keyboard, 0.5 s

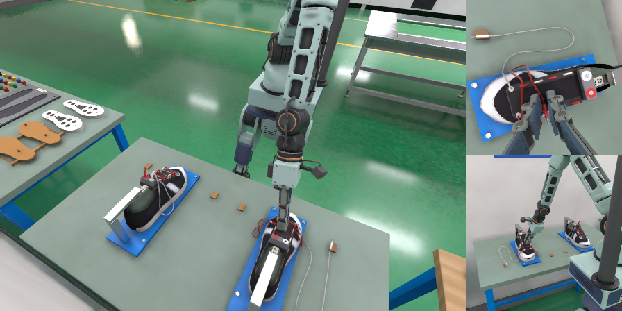R 149 581 324, -1 87 -48, -41 -45 -80, 12. Base. Camera 698, 1 71 71, 100 -2 0

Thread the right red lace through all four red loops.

> a3 r17 w13 i4 e5 j8
